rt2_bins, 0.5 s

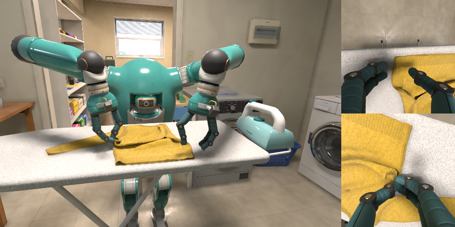R 516 -151 917, 0 17 -99, 38 -91 -16, 0, tips 0 -3 144, 12 2 146, -12 5 147. L 619 94 928, -1 -20 -98, -7 -98 20, 42, tips 0 30 145, 12 -29 147, -12 -29 147. Camera 1115 -94 1165, -94 22 -28, 22 98 2

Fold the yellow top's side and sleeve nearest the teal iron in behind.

0 128 128 128 128 128 128 255 128 128 128 128 128 128 128 128 128 125 127 112 149 127 128 204 128 127 128 128 130 128 128 130 128
